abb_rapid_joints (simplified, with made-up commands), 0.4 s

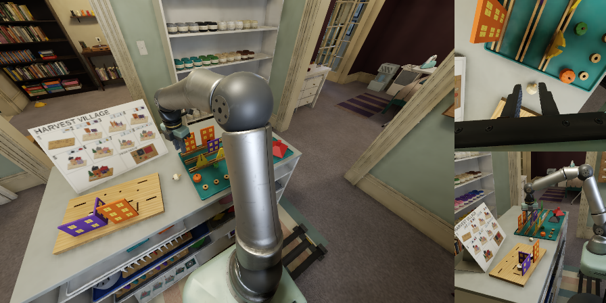R joints 16 19 27 96 -9 67 74, 533 47 148, 0 0 -100, -87 -49 0, 26. Torso joints 484. Base. Head -29 44. Camera 4 110 599, 63 -36 -69, -49 -87 0
MoveAbsJ [16.2,19.3,27.0,96.5,-9.3,66.5,73.7], v10, fine, tool0;
g_MoveTo 26.0;
Set_torso [483.5];
Set_base [0.0,0.0,0.0];
Set_head [-29.5,43.7];

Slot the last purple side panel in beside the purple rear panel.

MoveAbsJ [22.6,22.5,22.6,91.8,-8.9,67.6,77.5], v300, fine, tool0;
Set_base [0.0,0.1,0.0];
